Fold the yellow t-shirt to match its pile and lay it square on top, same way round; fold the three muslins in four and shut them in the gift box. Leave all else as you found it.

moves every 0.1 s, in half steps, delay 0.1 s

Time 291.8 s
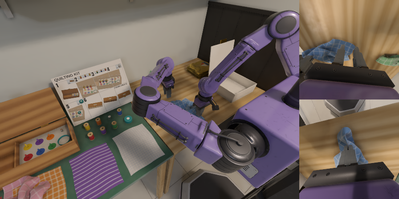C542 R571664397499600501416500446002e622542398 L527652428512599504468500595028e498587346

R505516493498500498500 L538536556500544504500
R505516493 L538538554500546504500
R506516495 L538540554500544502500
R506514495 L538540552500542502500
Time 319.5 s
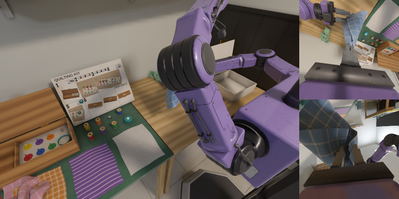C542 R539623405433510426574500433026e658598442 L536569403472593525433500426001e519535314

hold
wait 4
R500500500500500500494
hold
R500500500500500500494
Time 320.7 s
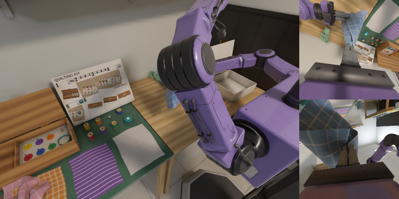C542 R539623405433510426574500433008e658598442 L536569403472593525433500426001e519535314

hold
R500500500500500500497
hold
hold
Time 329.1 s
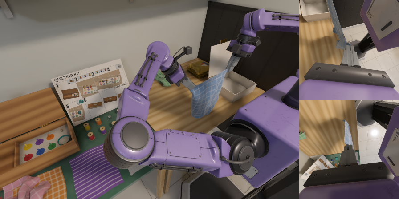C542 R597596409478597486554500416002e692555419 L546597377571570506509500400001e490568292

hold
L496500500
hold
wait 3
R488498521502500502500 L491496509501504510500
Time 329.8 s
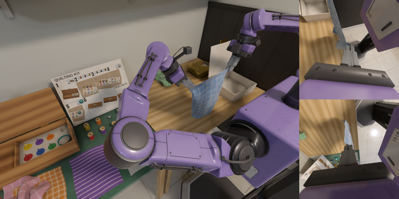C542 R597596409478597486554500416002e692555419 L546597377571570506509500400001e490568292

R474494543504500502500 L484492520502506518500
R462492560504500504500 L477490533505508524500
R457492569506500503500 L472490539505508526500
R457494569506498503500 L468492544505508528500
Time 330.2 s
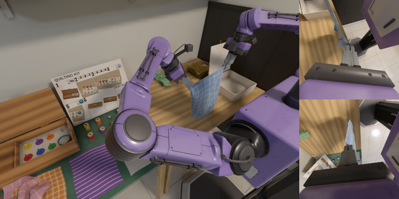C542 R592595416477596488554502416002e688554420 L544596381564576505506502400001e491564297

R457494569508498503500 L467492546505508528500
R457494569506500503500 L465492548505508528500e517468550
R457494569507500505500 L463494550505508528500e518470552
R457496571507500505500 L461494552505508528500e518474554
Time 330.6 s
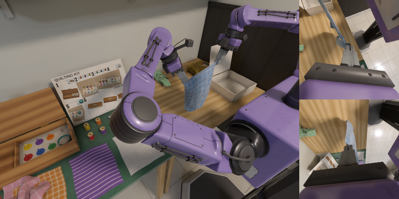C542 R586594425475596491554506416002e683553422 L540595387555583505501505400001e494560302

R457498569509500505500 L458496555503510528500
R459500569509500505500e460506518 L456496557503510528500
R459500569509500505500e460508518 L454498559505510528500
R459500569509500505500e458508519 L454500561505508528500
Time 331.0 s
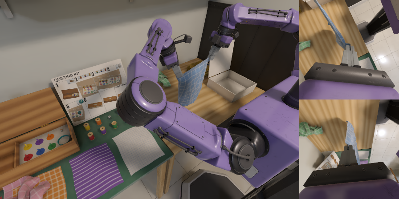C542 R580594435473596494554510417002e677553424 L534594396544590504496507400001e496556310

R459500569509500505500e457506515 L452502563507506525500
R459502569509500505500e457506513 L451502566506504521500
R459502569509500505500e457508513 L449502570508502515500
R459502569509500505500e457510513 L446502574509500513500
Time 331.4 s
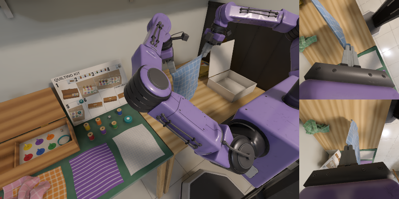C542 R573594446470595497554514417002e671554427 L527594406533594506492510401001e500553319

R459502569509500505500e455510513 L444502580509500511500
R461504569511500505500e455510511 L441504585511500511500
R461504567511500505500e455512511 L437504587511500509500
R461506565509500505500 L435506589511500509500
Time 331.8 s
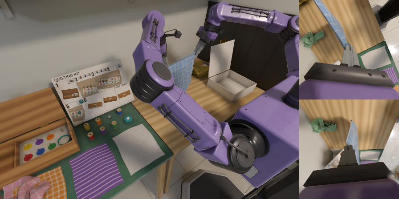C542 R566594456468595501554519418002e664555429 L519594419529595511491514401001e503555328

R462506562509500505500 L435506587509500509500
R473506547 L451506566507500507500
hold
hold
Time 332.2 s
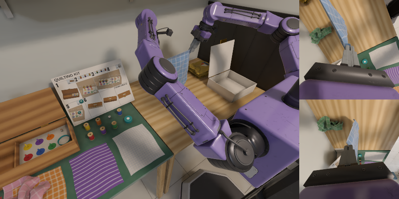C542 R561595464466594505553523419002e657557430 L511595431526595515490518402001e507558340

hold
hold
hold
hold
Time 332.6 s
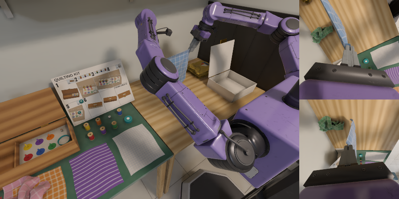C542 R560595465465594505553524419002e656558430 L511595432526595516490519402001e508559342

hold
hold
hold
hold
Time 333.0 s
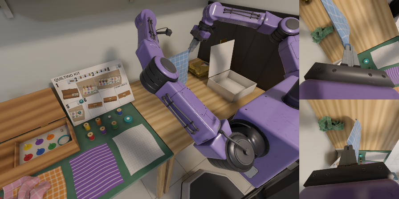C542 R560595465465594505553524419002e656558430 L511596432526595516490519402001e508559342

hold
hold
hold
hold
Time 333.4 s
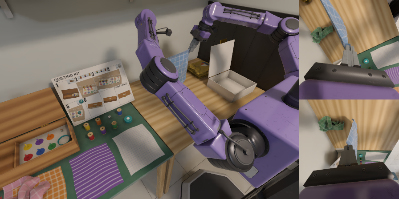C542 R560595465465594505553524419002e656558430 L510596432526595516490519402001e508559342

hold
hold
hold
hold
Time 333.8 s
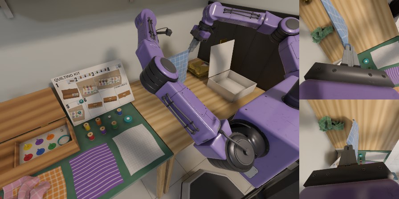C542 R560595465465594505553524419002e656558430 L511596432526595516490519402001e508559342

hold
hold
hold
hold
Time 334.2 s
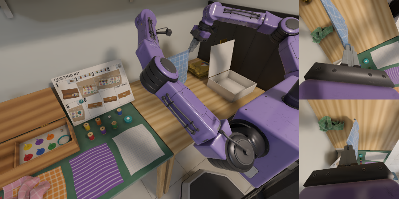C542 R560595465465594505553524419002e656558430 L511596432526595516490519402001e508559342

hold
hold
hold
hold
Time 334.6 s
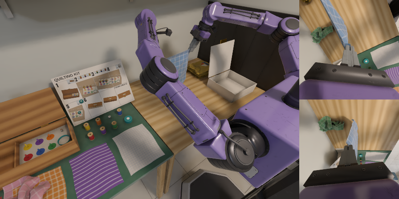C542 R560595465465594505553524419002e656558430 L511596432526595516490519402001e508559342

hold
hold
hold
hold
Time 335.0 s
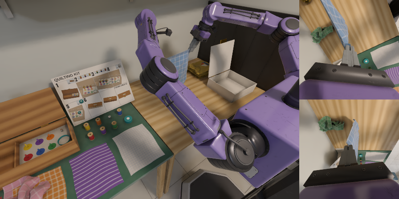C542 R560595465465594505553524419002e656558430 L511596432526595516490519402001e508559342

hold
R502520502502502496500 L494526499
R500538502503502494500 L494552497
R502556502505502491500 L497572492e472520483
R502562498505502491500 L502574484e469518475
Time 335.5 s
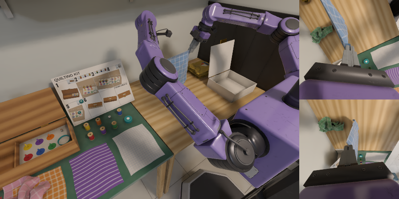C542 R561597465466594506553524418002e656558430 L511598432526595516490519402001e507560341

R513564487 L513568470498500500500e466514465
R521564474 L522560457e467506457
R530562461498500498500 L527556451496500500500e469506455
R535560454 L527554449496500500500e473504457
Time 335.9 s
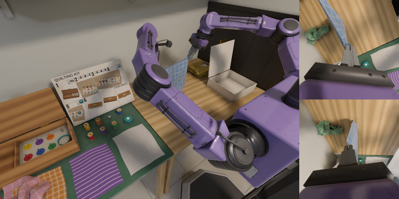C542 R561607463470595508553524418002e657559431 L512609429526595516490519402001e502562337

R535560452496500496500 L527554451494500499500e478506462
R533558454496498496500 L525554451e480504464
R533556454495500494500 L525554451494500499500e480508466
R533556454 L525552451
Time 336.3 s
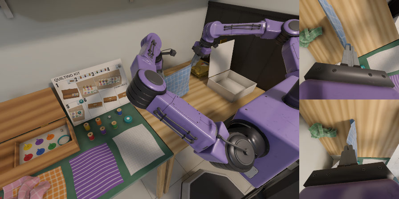C542 R566616456470595507553522418002e664560432 L517618422527595514490517402001e498563330

R533554452496500496500 L525552453496500498500
R533556452496500496500 L525552453496500498500
R533556454496500496500e529516505 L525554453
R533558454496500496500 L525556453494500501500
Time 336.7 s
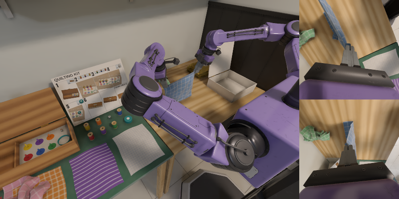C542 R571625448472596504553519417002e670562432 L522627414529595512491515402001e494565324

R533558454496498496500 L525556451494500501500
R533558454496498496500 L525554453494500499500e486516477
R533558454496500496500 L525554451
R533558452496500496500 L525554453496500498500
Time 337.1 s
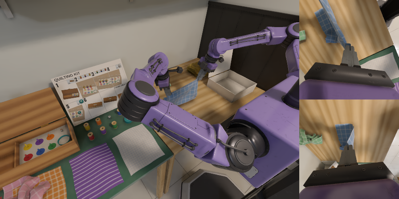C542 R576633442473596502554517417002e672564432 L526634408529595510491513401001e493566322

R533558452496500496500 L525556453496500500500
R533558454 L525556453496500500500
R533556454496500496500 L527556453496500498500
R533556454e513518505 L525554453496500498500e488518485
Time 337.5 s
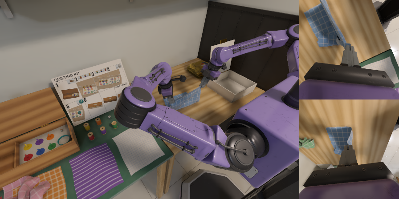C542 R580642434474597500554515417002e675566433 L531643400531595508491511401001e491568318

R533556452496500496500 L525554451496500498500e488522485
R533558452496498496500 L525554451494500501500
R533558452496498496500 L525556453494500501500
R533558454496500496500 L527554453
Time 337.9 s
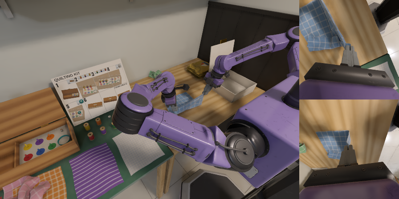C542 R585651427475597498554512417002e677568433 L536651393532594506492510401001e489571316

R533558454496500496500 L525556453496500498500
R533556452496500496500 L525554453496500498500
R533556452495500494500 L525554453496500498500
R533556454e497520508 L525554455494502499500e492520499
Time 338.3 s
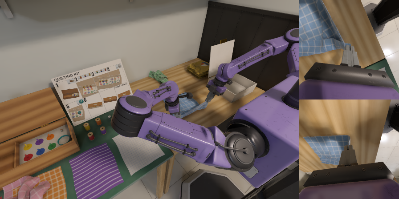C542 R590659420477597496554510416002e678571434 L540660386533594504492508401001e488573315

R533556454495500494500 L525554455
R533556454 L525552455494502499500
R533552454493498495500 L525550453494500499500
R531548454 L523546453494500499500
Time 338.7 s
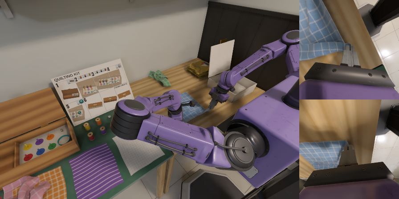C542 R594668413479598494554507416002e677573436 L545668380535594502491505401001e487576315

R525534467 L516534466
R516520480498500498500
L501508492
R504504498
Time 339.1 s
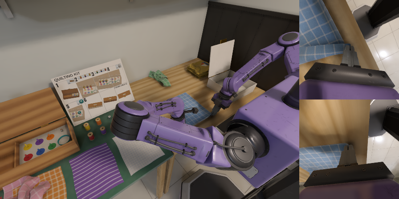C542 R598674407480598492555504416002e676576437 L548673374536593500492503400001e487578316

hold
hold
R502502500500500498526 L496500498500500502524
hold
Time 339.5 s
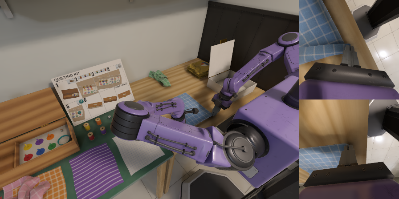C542 R598674407480598492554504416007e676576437 L548674374536593500492503400001e487578316

R502500500
hold
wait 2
R500490500 L500490500
R500472500 L500472500
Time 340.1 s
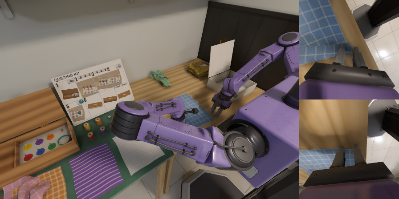C542 R599674407481598492554504416028e676576437 L548674373535594500492503400025e487578316

R500464500 L500464500e500490482
R500470498 L500470500
hold
hold
